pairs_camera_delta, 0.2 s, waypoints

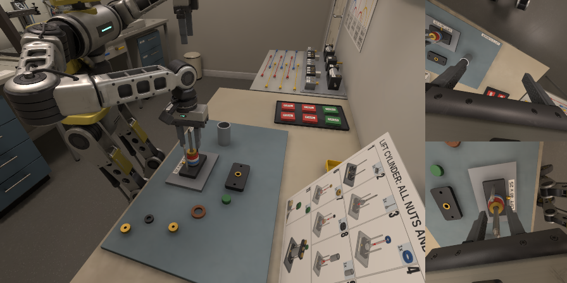R -67 4 670, 4 80 60, -97 -11 22, 37. L -86 -359 763, 5 80 60, 7 -60 80, 110. Base. Camera 526, -5 -80 -60

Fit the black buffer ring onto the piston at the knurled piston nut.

R: position x=-2 y=-28 z=-21 | base forward=+0 left=+0 turn_left=+0.0
